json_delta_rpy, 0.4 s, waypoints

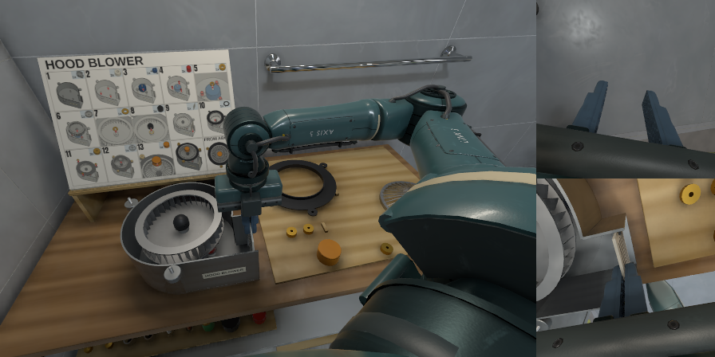R 356 -223 929, 0 3 -100, -48 -88 -2, 2. L -144 375 396, -42 -10 -90, -75 59 29, 41. Base. Head -40 40. Camera 95 -54 1313, 59 -49 -64, -64 -77 0

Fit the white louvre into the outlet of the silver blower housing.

{"right": {"position": {"x": 0.0, "y": 0.1, "z": -5.2}, "rotation": {"roll": -0.2, "pitch": 0.1, "yaw": 0.0}, "grip": 0.00}, "base": {"forward": -0.2, "left": 0.1, "turn_left": 0.0}}
